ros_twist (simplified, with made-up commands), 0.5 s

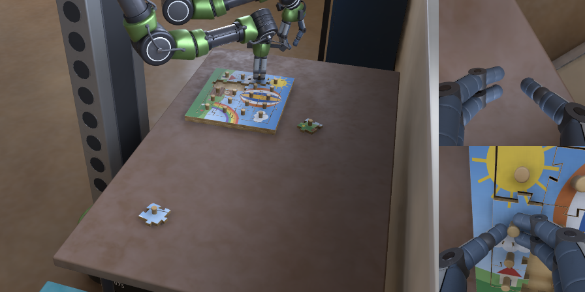R 323 242 45, -6 11 -99, 39 -91 -12, 6, tips 0 -13 145, 12 10 147, -12 9 147. L 354 450 81, 0 0 -100, 51 86 0, 18, tips 0 19 146, 12 -17 147, -12 -17 147. Base. Camera 928 -1207 852, -38 72 -58, 89 46 0

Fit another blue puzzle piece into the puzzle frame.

right_twist: {linear: {x: 0.001, y: 0.001, z: -0.008}, angular: {x: 0.00, y: 0.01, z: 0.00}}
right_gripper: {position: 0.003}
right_thumb: {thumb_x: 0.000, thumb_y: 0.000, thumb_z: 0.000}
right_index: {index_x: 0.000, index_y: 0.000, index_z: 0.000}
right_middle: {middle_x: 0.000, middle_y: 0.000, middle_z: 0.000}
left_twist: {linear: {x: 0.000, y: 0.000, z: 0.000}, angular: {x: 0.00, y: 0.00, z: 0.00}}
left_gripper: {position: 0.019}
left_thumb: {thumb_x: 0.000, thumb_y: 0.000, thumb_z: 0.000}
left_index: {index_x: 0.000, index_y: 0.000, index_z: 0.000}
left_middle: {middle_x: 0.000, middle_y: 0.000, middle_z: 0.000}
cmd_vel: {linear: {x: 0.000, y: 0.000}, angular: {z: 0.000}}
